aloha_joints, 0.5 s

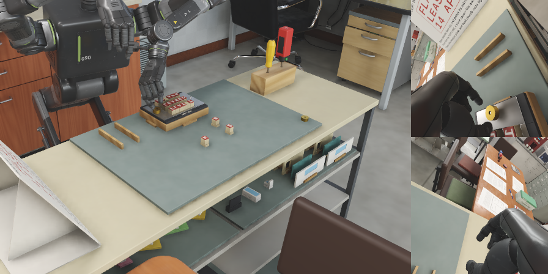R joints 140 23 -87 72 88 -91 49, 608 -102 324, 0 0 -100, 100 1 0, 21, tips 15 22 124, 15 72 126, 6 43 74, -10 40 66, -22 39 60. L joints 141 33 -118 121 76 -43 30, 500 48 84, 29 17 -94, -48 88 1, 18, tips 15 -24 125, 15 -70 125, 6 -43 74, -10 -41 66, -21 -40 59. Torso joints 126. Base. Camera 1717 -582 793, -71 48 -52, 54 84 4
[2.468, 0.580, -2.062, 2.116, 1.329, -0.753, 0.525, 0.19, 0.015, -0.024, 0.125, 0.015, -0.070, 0.125, 0.006, -0.043, 0.074, -0.010, -0.041, 0.066, -0.021, -0.040, 0.059, 2.443, 0.403, -1.520, 1.261, 1.532, -1.596, 0.852, 0.22, 0.015, 0.022, 0.124, 0.015, 0.072, 0.126, 0.006, 0.043, 0.074, -0.010, 0.040, 0.066, -0.022, 0.039, 0.060, 0.126, 0.000, 0.000, 0.000]

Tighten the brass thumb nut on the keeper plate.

[2.431, 0.230, -1.969, 1.944, 1.382, -1.461, 1.520, 0.18, 0.015, -0.024, 0.125, 0.015, -0.069, 0.125, 0.006, -0.043, 0.075, -0.010, -0.041, 0.066, -0.021, -0.040, 0.058, 2.445, 0.403, -1.520, 1.260, 1.533, -1.597, 0.852, 0.23, 0.015, 0.021, 0.124, 0.015, 0.072, 0.126, 0.006, 0.044, 0.074, -0.010, 0.040, 0.066, -0.021, 0.039, 0.060, 0.125, 0.000, 0.000, 0.000]
